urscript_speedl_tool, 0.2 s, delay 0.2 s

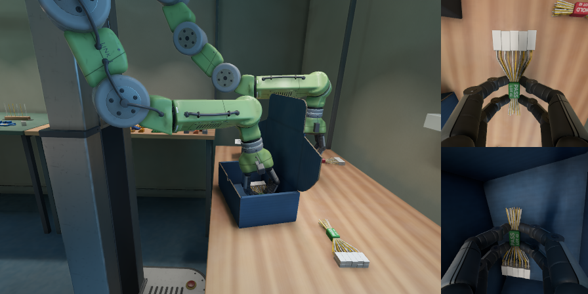R 133 345 623, 25 97 2, -96 26 -8, 11, tips 18 -13 146, 18 14 146, -18 15 146, -18 -14 146. L 326 287 813, 0 100 0, 100 0 2, 14, tips 19 14 147, 18 -16 147, -18 -14 146, -18 13 146. Base. Camera 367, 1 30 95, 100 -2 0

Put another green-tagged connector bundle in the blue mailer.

speedl(in_tool([-0.004, 0.006, -0.005, 0.00, 0.00, 0.00]), a=5) # right
rq_move(255) # right
set_thumb([0.000, 0.000, 0.000]) # right
set_index([0.000, 0.000, 0.000]) # right
set_middle([0.000, 0.000, 0.000]) # right
set_ring([0.000, 0.000, 0.000]) # right
speedl(in_tool([-0.004, -0.004, -0.001, 0.00, 0.00, 0.00]), a=5) # left
rq_move(255) # left
set_thumb([0.000, 0.000, 0.000]) # left
set_index([0.000, 0.000, 0.000]) # left
set_middle([0.000, 0.000, 0.000]) # left
set_ring([0.000, 0.000, 0.000]) # left
set_base([0.000, 0.000, 0.00])
